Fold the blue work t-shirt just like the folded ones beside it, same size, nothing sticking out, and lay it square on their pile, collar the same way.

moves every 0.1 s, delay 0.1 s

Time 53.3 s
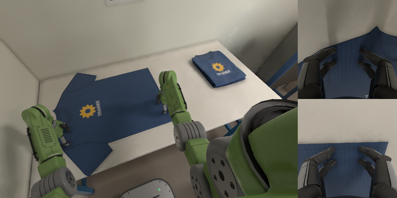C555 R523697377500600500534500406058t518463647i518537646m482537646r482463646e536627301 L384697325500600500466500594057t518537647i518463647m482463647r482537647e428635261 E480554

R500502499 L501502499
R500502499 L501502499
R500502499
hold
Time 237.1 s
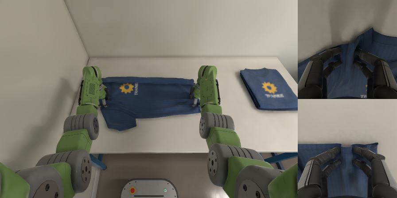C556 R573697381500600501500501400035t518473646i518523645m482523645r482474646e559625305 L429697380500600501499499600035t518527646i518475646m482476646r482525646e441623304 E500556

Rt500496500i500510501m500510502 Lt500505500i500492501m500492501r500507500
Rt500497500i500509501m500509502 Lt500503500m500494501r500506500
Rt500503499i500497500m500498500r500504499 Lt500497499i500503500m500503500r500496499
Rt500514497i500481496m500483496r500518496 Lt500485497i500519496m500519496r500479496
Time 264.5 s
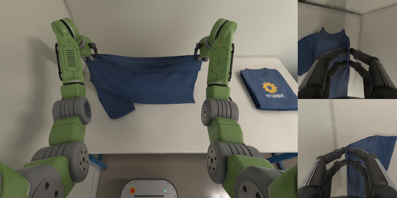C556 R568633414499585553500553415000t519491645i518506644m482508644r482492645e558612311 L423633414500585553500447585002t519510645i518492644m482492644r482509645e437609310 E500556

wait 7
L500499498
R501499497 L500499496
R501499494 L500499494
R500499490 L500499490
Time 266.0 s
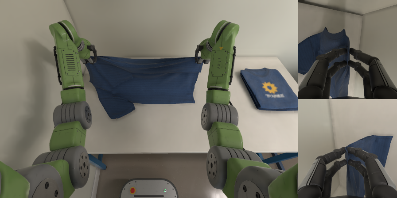C556 R568633408499585552500552415000t519491645i518506644m482508644r482492645e558615307 L422633408500585552500448585002t519510645i518492644m482492644r482509645e437612307 E500556

R500505472497500500500 L500505473497500500500
R500507472497500500500 L500507472497500500500
R500510473497500500500 L501510472497500500500
R500516474497500500500 L501516474497500500500
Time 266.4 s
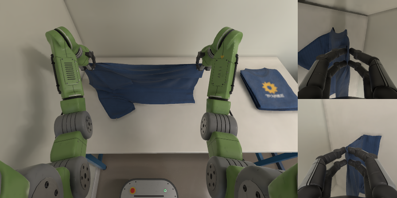C556 R568636396499587549500549413000t519491645i518506644m482508644r482492645e558621298 L422636396500587549500451587002t519510645i518492644m482492644r482509645e438619298 E500556

R500521475497500500500 L500521475497500500500
R500525476497500500500 L500525476497500500500
R500526477497500500500 L500526477497500500500
R500525477497500500500 L500525477497500500500
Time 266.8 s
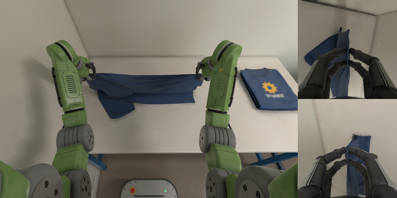C556 R568646385500589546500546411000t519491645i518506644m482508644r482492645e557629289 L422646385500589546500454589002t519510645i518492644m482492644r482509645e439626289 E500556

R500524476497500500500 L500523476497500500500
R501523476497500500500 L500523476497500500500
R501522476497500500500 L500523476497500500500
R500523476496500500500 L500523477497500500500
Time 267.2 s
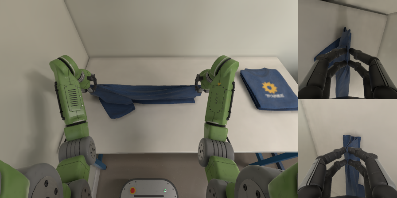C556 R568655376500591542500542409000t519491645i518506644m482508644r482492645e556633282 L422655377500590543500457590002t519510645i518492644m482492644r482509645e441631282 E500556

R499523477496500500500 L500523477497500500500
R500523477497500500500 L500523477496500500500
R500522476497500500500 L500522476496500500500
R500522476497500500500 L500522476497500500500i500531481
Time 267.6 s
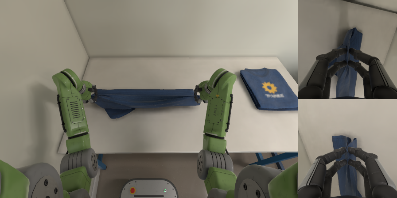C556 R568667365500593537500537407000t519491645i518506644m482508644r482492645e554639270 L422667365500593538500462593002t519510645i518491644m482492644r482509645e443636271 E500556

R500522476497500500500 L500522476497500500500
R500521476497500500500 L500521477497500500500
R500519478498500500500 L500519478
R500516481498500500500 L500516480498500500500
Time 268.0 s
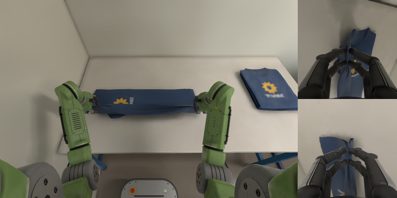C556 R568676355500594534500534406000t519491645i518506644m482508644r482492645e552642261 L422676355500594534500466594002t519510645i518491645m482492644r482509645e445640263 E500556

R501513484498500500500 L500514483498500500500
R500511487 L500511487
R500509490499500500500i500471481 L500508490499500500500
R500505492 L500505493
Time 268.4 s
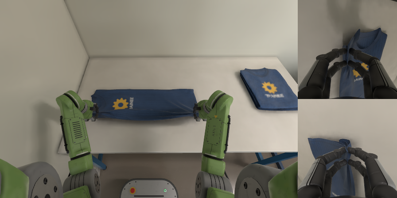C556 R568682349499595532500532405000t519491645i518506644m482508644r482492645e551643257 L422682350500595532500468595002t519510645i518491645m482492644r482509645e446641258 E500556

R500503495 L500503495
L500501497
hold
hold
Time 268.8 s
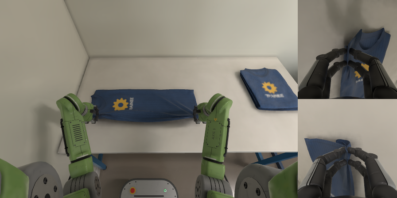C556 R568684347500595531500531405000t519491645i518506644m482508644r482492645e551643255 L422684348500595532500468595002t519510645i518491645m482492644r482509645e447641257 E500556

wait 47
R500501497 L500501498
R500503495 L500504496
R500506492501500500500 L500507492501500500500
R501509490502500500500 L500509490502500500500
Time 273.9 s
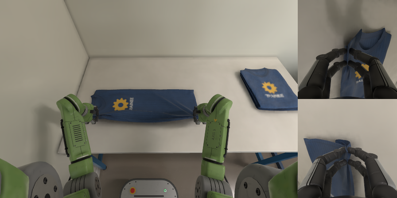C556 R568684346499595531500531405000t519491645i518506644m482508644r482492645e551643254 L422685347500595531500469595002t519510645i518491645m482492644r482509645e447642256 E500556

R500510489502500500500 L500510488502500500500
R500511488502500500500 L501510488502500500500
R500511487502500500500 L501511487502500500500
R500510487502500500500 L500510488502500500500
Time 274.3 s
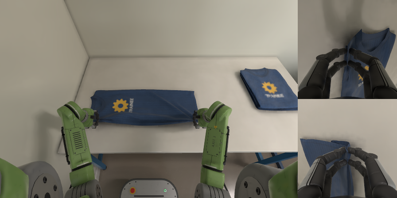C556 R568689342499594534500534406000t519491645i518506644m482508644r482492645e549645248 L422689342500594534500466594002t519510645i518491645m482492644r482509645e449643250 E500556

R500510488502500500500 L499510487502500500500
R500509488503500500500 L500508489503500500500
R500506491 L500507491
R500504493 L500504493
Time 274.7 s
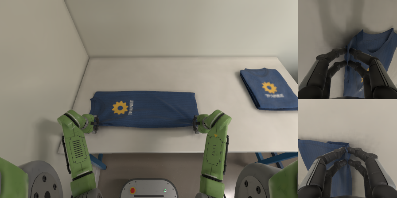C556 R568694337499593537500537407000t519491645i518506644m482508644r482492645e547645240 L422694337500593537500463593002t519510645i518491645m482492644r482509645e452644243 E500556

hold
hold
hold
hold
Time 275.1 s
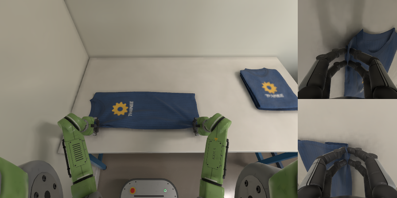C556 R568695336499593537500537407000t519491645i518506644m482508644r482492645e546645239 L422695336500593538500462593002t519510645i518491645m482492644r482509645e452644242 E500556

hold
L500500500
hold
hold
hold
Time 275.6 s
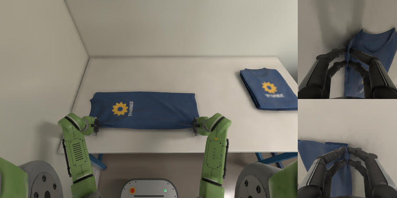C556 R568695336499593537500537407000t519491645i518506644m482508644r482492645e546645239 L422695337500593538500462593002t519510645i518491645m482492644r482509645e452644242 E500556

hold
R500499498498500500500t500519489i500474484m500473484r500528483 L500499498498500500500t500480489i500528483m500526485r500472483
R500499497496500500500t500510495i500487493m500485493r500515492 L500499497496500500500t500490495i500515493m500514494r500485493
R500499497496500500500t500497501i500504501m500502501r500498500 L500499496496500500500t500502500i500498500m500497501r500502500
R500499497495500500500t500494502i500509502m500507502r500493502 L500499496495500500500t500506502i500493502m500492503r500507502
